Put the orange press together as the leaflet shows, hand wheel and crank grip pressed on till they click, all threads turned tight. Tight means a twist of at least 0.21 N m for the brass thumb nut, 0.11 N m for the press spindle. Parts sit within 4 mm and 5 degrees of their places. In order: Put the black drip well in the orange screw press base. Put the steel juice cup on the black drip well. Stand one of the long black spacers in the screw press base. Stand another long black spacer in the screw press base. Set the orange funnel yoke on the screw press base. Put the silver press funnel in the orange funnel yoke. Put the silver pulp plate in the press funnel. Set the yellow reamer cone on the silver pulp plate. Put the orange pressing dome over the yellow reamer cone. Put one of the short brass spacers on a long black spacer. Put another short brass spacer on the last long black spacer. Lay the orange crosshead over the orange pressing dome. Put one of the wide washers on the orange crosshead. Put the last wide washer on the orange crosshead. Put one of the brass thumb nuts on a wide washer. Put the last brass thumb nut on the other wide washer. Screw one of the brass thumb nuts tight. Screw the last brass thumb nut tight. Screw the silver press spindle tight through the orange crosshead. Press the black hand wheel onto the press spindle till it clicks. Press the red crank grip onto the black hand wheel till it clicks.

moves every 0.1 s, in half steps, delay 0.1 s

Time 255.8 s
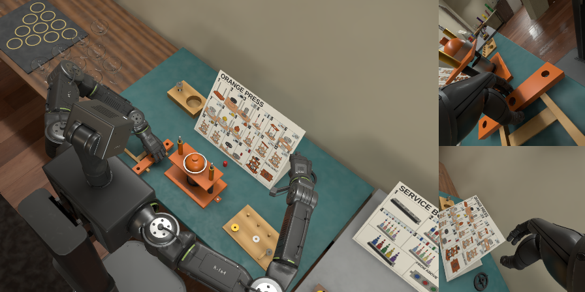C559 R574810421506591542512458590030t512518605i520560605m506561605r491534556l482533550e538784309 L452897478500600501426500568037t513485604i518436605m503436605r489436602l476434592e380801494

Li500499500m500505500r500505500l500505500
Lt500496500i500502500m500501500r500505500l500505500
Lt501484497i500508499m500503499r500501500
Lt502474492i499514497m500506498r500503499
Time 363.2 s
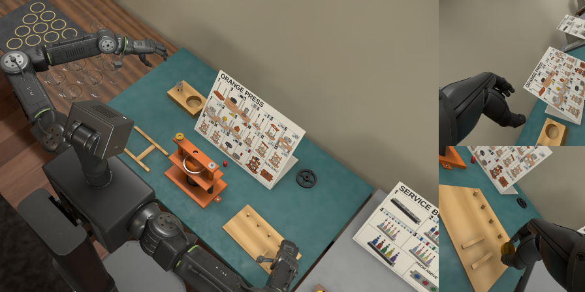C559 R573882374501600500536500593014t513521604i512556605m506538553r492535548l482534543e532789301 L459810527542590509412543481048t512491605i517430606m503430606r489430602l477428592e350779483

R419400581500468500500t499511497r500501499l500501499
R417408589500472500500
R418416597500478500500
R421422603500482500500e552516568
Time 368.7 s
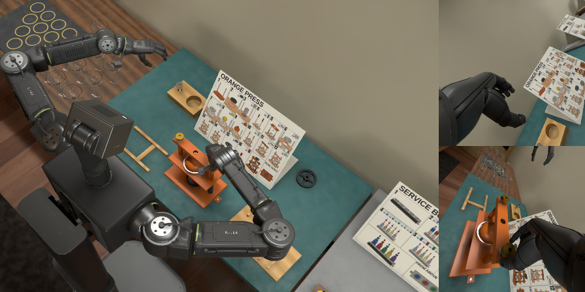C559 R510842442500600500471500596022t512515605i512562606m506538557r492535551l482534545e549790349 L459810527542590509412543481048t512491605i517430606m503430606r489430602l477428592e350780483

Rm500499504r500499504l500500503 Lt500502500i499497500m500504498r500501500
Lt500508501i498491501m500516491r500513496l501506500
Rl500500501 Lt500515500i496485499m501527477r501530482l503524495
R498502496l500500501 Lt500516499i496485498m502527467r502532465l506539476
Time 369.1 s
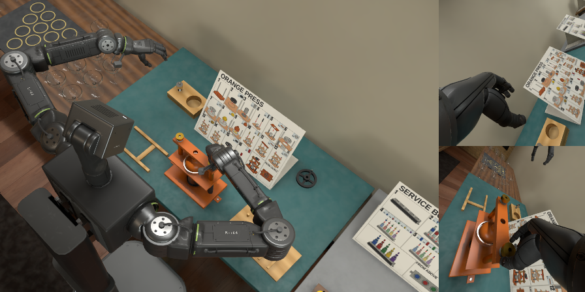C559 R510842442500600500471500596021t512516605i512563606m505536562r492533555l482533549e549790349 L459810527542590509412543481050t512493605i517426606m503436603r489434602l477429592e350780483

Lt500512498m502516468r502521463l504530463
Lr501507475l502513465
Lm500501492l500501483
Lm500500497
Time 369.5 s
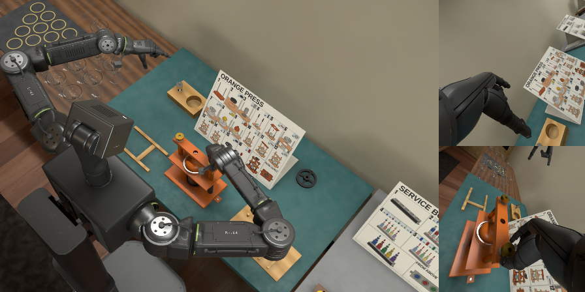C559 R510842442500600500471500596021t513516605i512563606m506536562r492533555l482533550e549790349 L459810527542590509412543481060t512510603i513412604m505463565r491466562l482468557e350780483

Lm500500499r500500498l500500498
hold
Lr500500498
Lr500500498
hold
R497502494500498500500t500498500i500502500 L499502492t500497501i500507501
R497502494500492500500t500497500i500503500 L513512485498494504500t500492501i500512501
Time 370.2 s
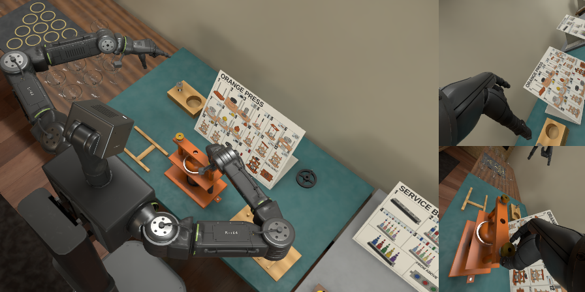C559 R510842442500600500471500596021t513516605i512563606m506536562r492533555l482533550e549790349 L459810527542590509412543481061t512511603i513412604m505463563r491467556l482467551e350780483

R498502496500484500500 L528526474497486508500t500489501i500515501
R498502496500472500500 L547544458495476514500t500488500i500513500e574466542
R498502496500464500500 L559558443494466519500t500488500i500511500e592462548
R498502496500456500500 L562560422494460521500t500488500i500505500e599468550
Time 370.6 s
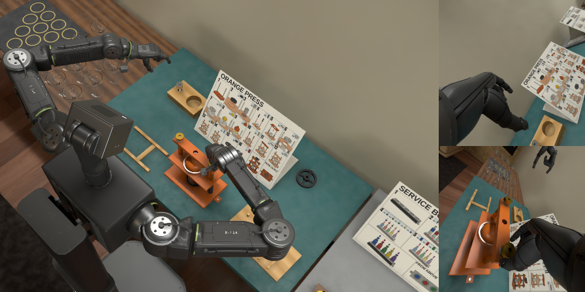C559 R510842442500600500462500593025t512513605i512566606m506536562r492533555l482533550e549790349 L463814525537592510411538474039t512498604i513429605m505463563r491467556l482467551e352778484

R498502496500452500500 L558558405492456521500t500496500i500503500
R498500496500448500500 L553544389492454519500t501488499i501512498m500500498r500500498l501499498
R498500496500448500500 L550532381490452519500t500498500i500501500m500501500r500500499l501500499
R497500494500448500500 L549524373487452517500t500493500i500506500m500500499
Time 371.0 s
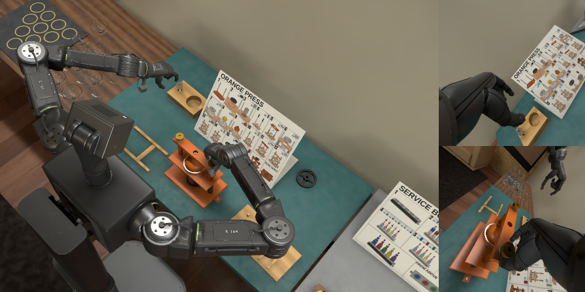C559 R511842442500600500440500580025t512513605i512566606m506536562r492533555l482533550e549789351 L472823511522597512416526453023t513486604i513439604m505463562r491467555l482467550e362775489

R496502496500448500500e496514549 L549520367485452517500t500502500i499495501m500500501l500500501e668458536
R498502496500448500500 L542522362483452517500e677454525
R498502496500448500500 L534524357483454517500i500496500e689442506
R498500496500448500500 L524528355483456517500e688432488
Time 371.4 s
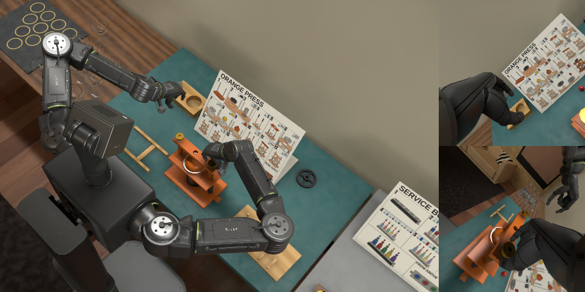C559 R511843441500600500421500561025t512513605i512566606m506536562r492533555l482533550e548790354 L479826491511599509428514432025t513487604i512435605m505463562r491467555l482467550e381770495

R498500496500448500500 L516532362483458517500e682426468
R498500496500448500500 L509540391487468513500e651440463
R498500496500448500500 L504544425491476509500e615462464
R496500498500448500500e486508567 L498536458e572484476
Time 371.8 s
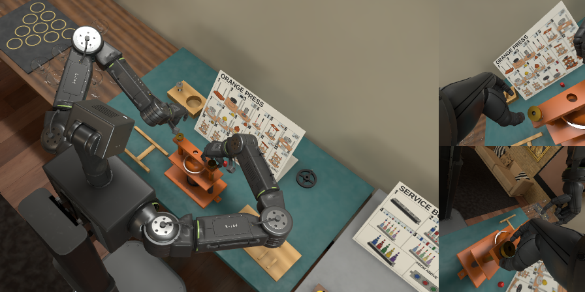C559 R511843441500600500407500537025t512513605i512566606m506536562r492533555l482533550e548791359 L482831472502600502443503418026t513487604i513435605m505463563r491467555l482467550e406758492

R494500499500448500500e486496569
R494500499500448498500e484486574 L495512490498498502500
R496502498500448498500e482480574
R498500498500448498500e480478574
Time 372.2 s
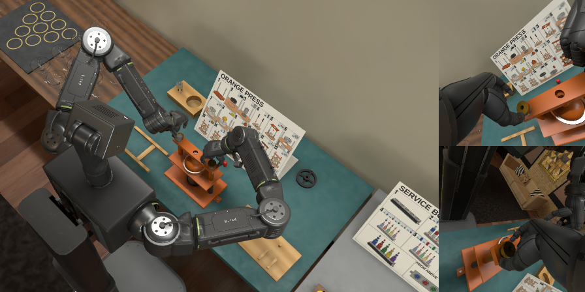C559 R511842441500600500401500511025t512513605i512566606m506536562r492533555l482533550e547790365 L482835469501600501446501416026t513487604i513435605m505463563r491467555l482467550e414755489

R498500496500448500500e478478574
R498500496500448500500e476472576
R498500496500450498500e471458579
R498500498500450498500e465446585
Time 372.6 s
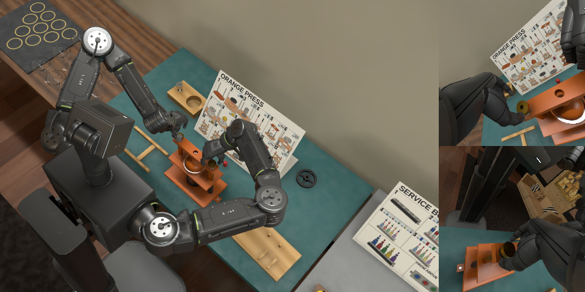C559 R511843441499600501401499483025t512513605i512566606m506536562r492533555l482533550e545785372 L482835469500600500446501416026t513487604i513435605m505463563r491467555l482467550e415754488

R498500498500454498500e461438582 L498500496
R498500496500460498500e459444580
R500500496500468498500e462462570
R500500496
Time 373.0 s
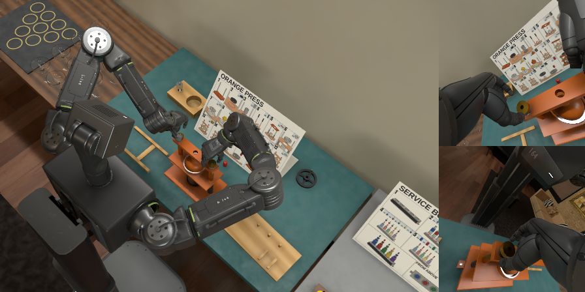C559 R510843441500600500408500460025t512513605i512566606m506536562r492533555l482533550e541775380 L482835469500600500446501416026t513487604i513435605m505463563r491467555l482467550e415755488

hold
hold
hold
hold
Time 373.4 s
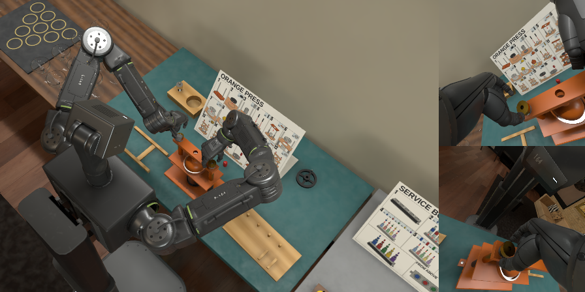C559 R511842441500600500411500454025t512513605i512566606m506536562r492533555l482533550e539770383 L482835469500600500446501416026t513487604i513435605m505463563r491467555l482467550e415755488

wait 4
L497502494
hold
hold
Rt500503500i500497500 L495516492t500498500i500501500e518510498
R498500498t501508499i501493499m500500499r500500499l501500499e485514533 L495530492t501491499i501509499m500500499l500500499e526506496
Rt500503500i500498500m499500500r499500500l501500500 L494542495t500498500i500502500m500500499l501500500e528514498
Ri500499500 L494546495t500493499i500507499e526524502
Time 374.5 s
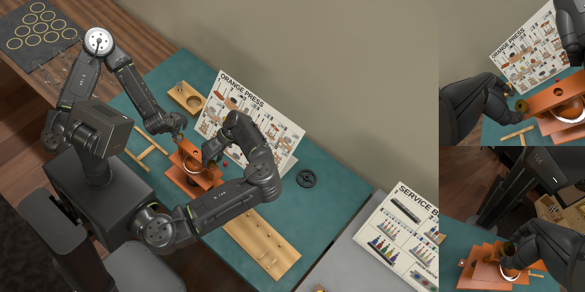C559 R511842441500600500411500454019t513518604i513561605m506536562r492533555l482533549e539770383 L482837468500600500446501416019t513483604i513439605m505463562r491467555l482467550e416754488

Rm500500501r500500501l500500501 L494536497t499501501i499498501m500500501l500500501e518526504
Rt500499500 Lm500500501
Lt500503501
Li500499500
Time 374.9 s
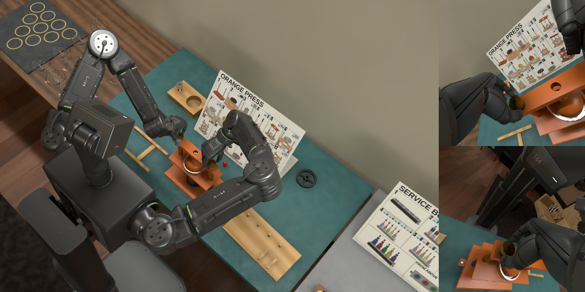C559 R511842442500600500411500454020t513517605i513562605m505536562r492533556l482533550e539769384 L481842468500600500446500416020t512483605i512438606m505463562r491467555l482467551e418756488

L497502494
hold
Rt500504500i500497500 Lt500496500i500504500l500500499
Rt500506500i500495500 L498502496500502500500t500494500i500506500
R498502496498504498500i500495500 L498502496500506500500t500494500i500506500
R498502496498514498500t500505500i500495500 L498502496500514500500t500495500i500506500
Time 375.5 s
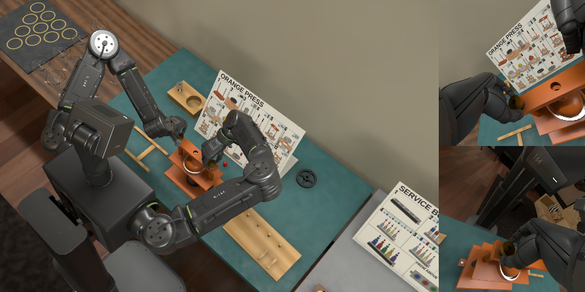C559 R511842441500600500411500454016t513519605i513560605m505536562r492533556l482533550e539769384 L481842468500600500446501416016t513481605i513441606m505463563r491467555l482467550e419756488

R498502496498526500500t500504499i500496499 L498502496500526500500t500495499i500506499
R498502496500552500500t501510497i501490497m500500498r500500498l500500498 L498502496498550500500t501489497i502512497m500500498r500499498l501500499e452524524
R498502496500578500500t502516495i502485495m500500497e521524464 L497502494498578500500t501483495i503517494m500500497r500500497l501500498e421550537
R498500496502606498500t502517495i502484495r500500497l501500498e533532437 L497504494500604500500i503517494e395568543
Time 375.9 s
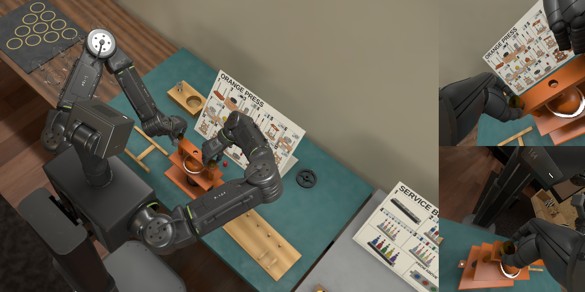C559 R511842441500600499406500465013t512521605i513557605m505536562r492533555l482533550e540769382 L481842468500600500436500423014t513479605i512443606m505463562r491466555l482467550e415756489

R498500496502622498500t503517495m500500497l501500498 L496502494500622500500t501482494i503518494m500500497r500500498l501500498e391572537
R500500496502632500500m500500497r500500498e529522421 L496504494500632500500t501482495r500500498l501500498e406560526
R500500496502632500500r500500498l500500498 L493504491500634500500m500500497r500500498e441540513
R498500496502626502500m500500497r500500498l500500498 L493504491498626498500t502484495r500500498l500500498e478518504
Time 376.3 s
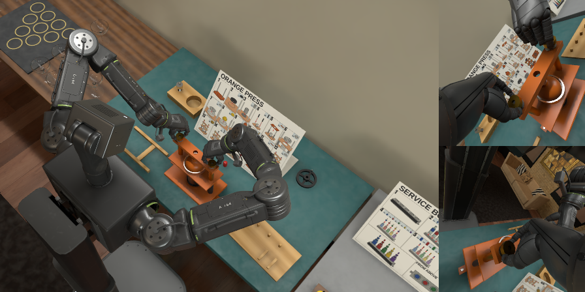C559 R511843442502600499402502522012t512522604i513557605m505537558r492533552l483533547e545769368 L481843468498600500405498470012t512477604i513443605m505463558r492466552l483467547e398765495

R497500494502616502500e494460478 L497502494497616494500e497530506
R492500497502604500500m500500497r500500498l500500498 L500500496497604494500t503486496m500500498r500500498l500500498e511552509
R488502497502586500500 L502500496497586494500
R488504495500568500500e460430554 L499500494498572496500
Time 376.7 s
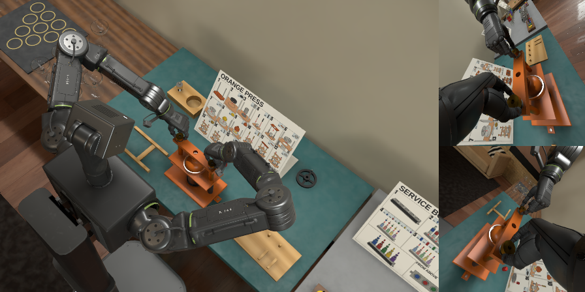C559 R511843441501600499435501576012t512522604i512557605m506537555r492533550l482533545e544761360 L481843468498600501405498533012t512477604i513442606m505463556r492467550l482467545e391769496

R485508489498558502500m500501499r500501498l500501499e481474536 L499500494498560496500t502484495i502519494m500500498r500499499l500499499
R485508489496552500500e506520518 L497500494498554498500
R489506491500552500500e533564491 L497500494500552498500
R493504493502572498500e543590484 L497500494500570500500
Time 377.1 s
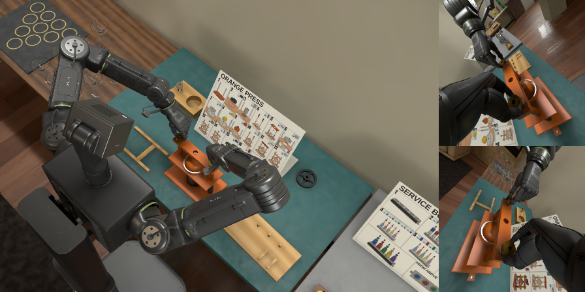C559 R511843441500600498463502593013t511522604i512557605m506537553r492534548l482534544e538748364 L481843468500600500422500563012t514477604i512443605m505463554r492466548l482466544e392775497

R496502494502598498500r499501499l500501499e532586503 L497502494502596500500t499483495m500499499r500499499l500499499
R498502498502620498500 L497502494500618500500
R500500500504634498500e502552568 L497500494500632498500e631528483
R500500500504640498500 L497500494498638500500e646494473
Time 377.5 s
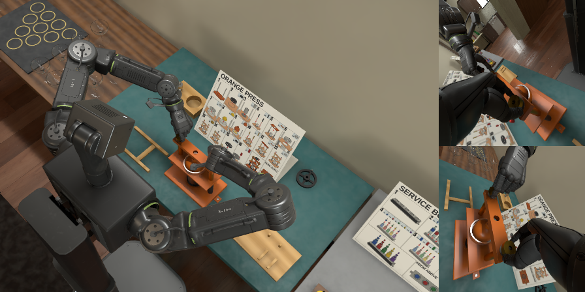C559 R511843441500600498506502600012t511523604i512558605m506537553r491535547l482535543e544761360 L481843468500600501456499590013t514478604i512443605m505462553r492465547l482465543e399780497

R498500498504640498500t504516496r500501500e463500626 L497500492498640500500r499499500e661452456
R496500498502612496500e456482614 L497500494500612500500e643440456
R496500496502572496500 L498500496500572500500
R496500496 Li502515495
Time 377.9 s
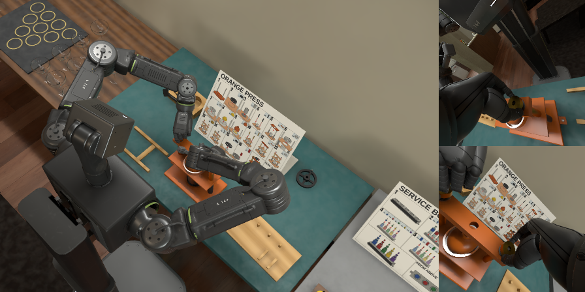C559 R511843441499600500569501572013t512520605i513555605m506537553r491535547l482535543e541763374 L481843468500600499524501597014t514480605i513445605m505462552r491464547l482465543e416775494

hold
L498500496
hold
Rt503517496i502488497 Lt498483496i502514496
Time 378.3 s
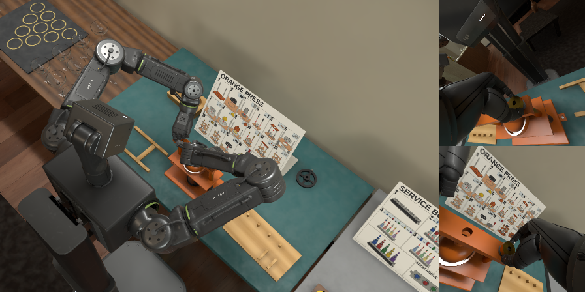C559 R511843441500600500579500561013t512521605i513555605m506537553r491536547l482535543e539761379 L481843468501600499538501592014t514480605i512445605m505462552r491464547l482465543e421771491

R498500500t502508499i501495499e497502508 L495500492t499492498i501506498
R502500502t500499500i500501500e495496508 L495500490t500501500i500499500
R504502504e491490511 L493500487
R506502503t501499500i500502500e491490511 L493502487t499500500i500497500
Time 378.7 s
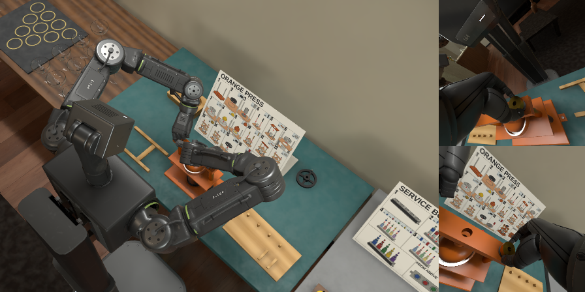C559 R511842442500600500579500561015t511519605i513556605m506537553r491536547l482535543e538760379 L481843467501600499539501592016t515482605i513445605m505462552r491464547l482465543e421771491

R506502503t501500499i500503500e493494511 L493502487t499499499i500497500
R506502503t501500499i500504500 L493502489t499500499i500496500
R506502503t502495499i500510500m500499504r500500503l500499503 L493502489t499503499i500490500m500501504r500500501l500501503
Rm500500505r500499503 L495502488t498503499i500490500m500500505r500502505
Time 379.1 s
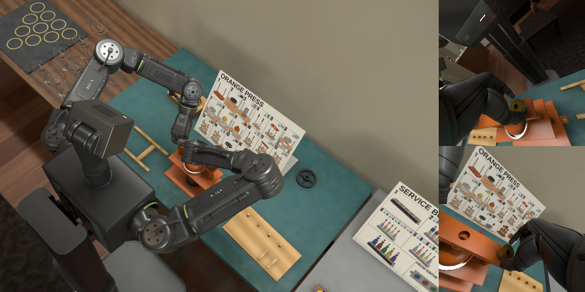C559 R513842443500600500579500561024t511512605i513559605m506537553r491536547l482535543e537757380 L481842466501600499539501592024t515489605i513442605m505462552r491464547l482465543e420770491

R501502506t503498500m500500505r500500504l501498505 L499502486t497502499m500500505r500501504l501502505
R495502514498500500500t502501500i500503500m500500505r500499504l500500503 L506502481t497500500m500500505l500500503
R494502523t502502500m500499504r500500503 L510502475t497498500m500500504r500500502l500500502e545514484
R498504526t502504500l500500501 L510502471t498496500m500501504l500500501
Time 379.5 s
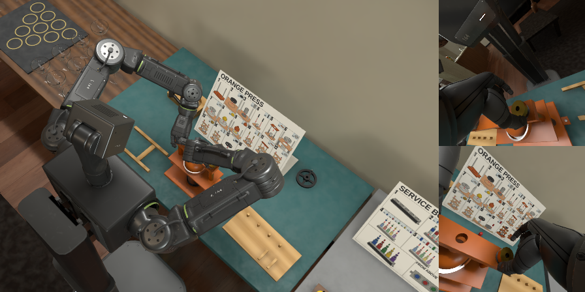C559 R513842444500600500579500561034t512506604i513568605m506537559r491535552l482533547e537757380 L481843464500600499538501592035t513495604i513432605m505463558r491466551l482467547e421770491

R506502526t502506500r500500502l500500501 L505502467t498493500r500500502l500500501
R514502523t502508500m500500501 L497502466t498492500l501500501
R521502516t500509500l500500501 L487502467t500491500r500500502l501500501
R527502508t499509500r500499501 L478502472t502491500
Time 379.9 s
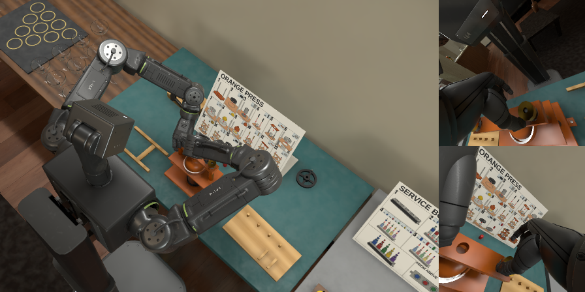C559 R514843448500600499579500561035t515505604i513568605m506536562r492535554l481534549e536758383 L482843460500600499539501592035t510495604i513432605m505464562r491466553l481466549e423769490

R528502498t497509500 L470502480t504493501l500500501
R527502488t495507500l501500501 L467502489t504496501
R522502480t494504500e511508485 L468502499t505498501l500501501
R518502472t493501500 L469502509t505501501
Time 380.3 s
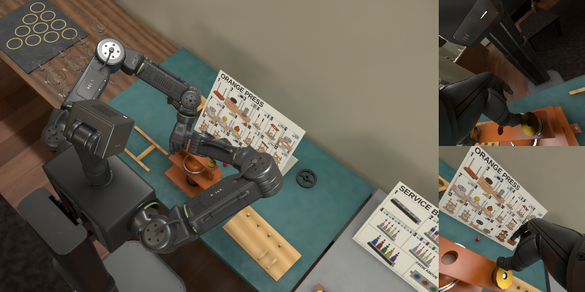C559 R518842450500600500579500561026t517514604i513568605m506536562r492534555l482533549e537758381 L479843457501600499539500592026t509486604i513432605m505464562r491466555l482467550e421769491

R507504467t494498500l500499500 L473502516t504503500
R499502466t496496500 L480502524t504505500r500500501e504514502
R489504467t498495500 L488504529t504506500
R479504472t499493500 L499504532t503508500
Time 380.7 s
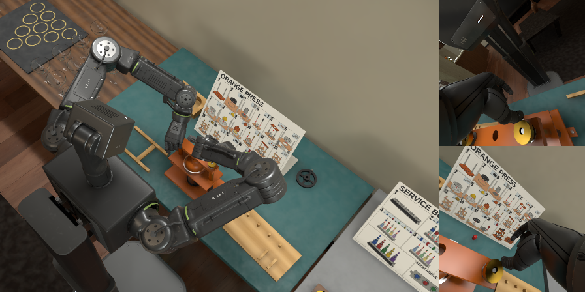C559 R521842446500600500579500561022t511517604i513568605m506536562r492534555l482533550e538758377 L475843459500600499539500592023t513484604i513432605m505464562r491466555l482468550e417769492

R474504478t500494500 L509504529t501510500
R467504487t502493500 L516504527t499511500
R466504497t503493500 L524502518t496511500
R468502505t504496500 L529502508t494509500
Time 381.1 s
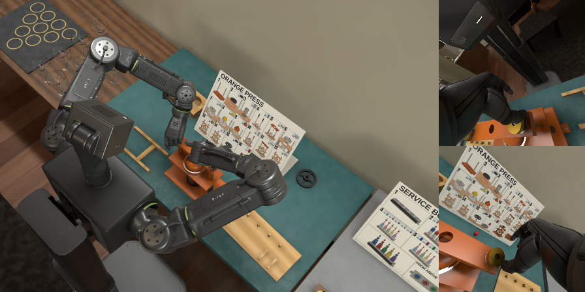C559 R518843442500600500579500561029t508510604i513568605m506536562r492534555l482533550e539758376 L476843463500600499538501592027t519488604i513432605m505464562r491466556l482468550e417769492

R471502515t506498501 L530500495502500500500t493506500
R476502520t507500501 L527500486t494502500
R482502526t507502501 L520500478t495499500
R492502529t507505501e488510529 L512502473t499496500e547514484
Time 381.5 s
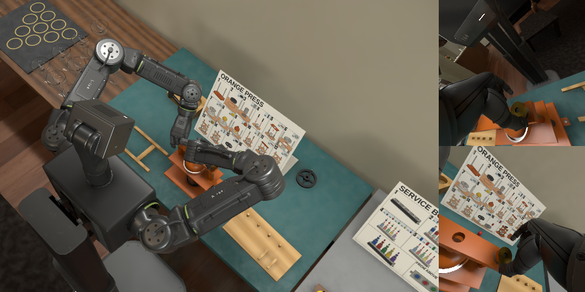C559 R514843444500600499579500561036t509504604i513568605m506536562r492534555l482533550e537758380 L480843464500600500538500592037t512497604i513432605m505464562r491466556l482468550e421770491

R504502528t504506500 L503502470t501494500
R514502523t502507500 L495502466t502493500
R519502514t499506500 L487502469t502493500
R525500506t497505500 L478502472t503492500
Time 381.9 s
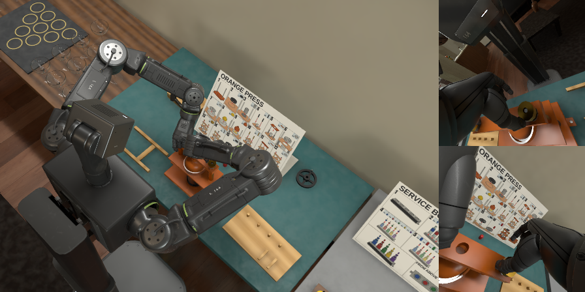C559 R514843448500600499579500561032t517508605i513568605m506536562r492534555l482533550e536758383 L482843461500600500538500592035t510495604i513432605m505464562r491466556l482468550e423769490

R526500496t496504500 L470502478t504492500
R525500488t494503500 L465500487t506492500
R522502480t493501500 L466502499
R516504473t492499500 L467502509t507498501
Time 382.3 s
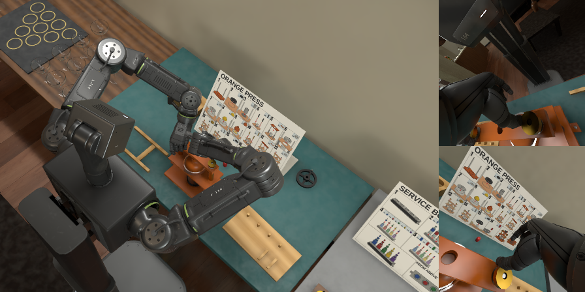C559 R518843450500600500579500561026t519513605i513568605m506536562r492534555l482533550e537758381 L479843457501600500539500592028t509488604i513432605m505464562r491466556l482468550e421769491

R507504467t492497499 L473504518t507501501
R499504464t492495499 L478502526t506504501e504516502
R487504467t494493499 L488502529t505506501
R479504470t496491500e500506504 L497502530t503508500
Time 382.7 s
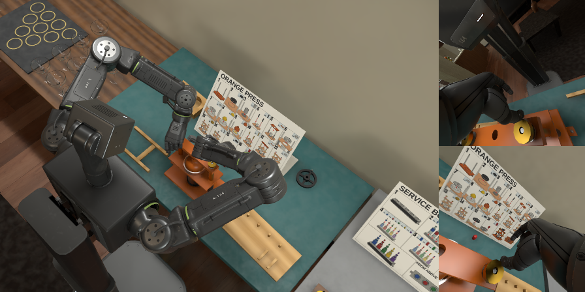C559 R521843446500600500579500561023t512517604i513568605m506536562r492534555l482533550e539758377 L475843459500600500539500592023t514483604i513432605m505464562r491466556l482468550e418769492

R472504478t500492500 L507502530t500509500
R469502487t502495501 L514504525t498509500
R468502497t503497501 L524504518t496509500
R468502505t504499501 L529502508t494508500
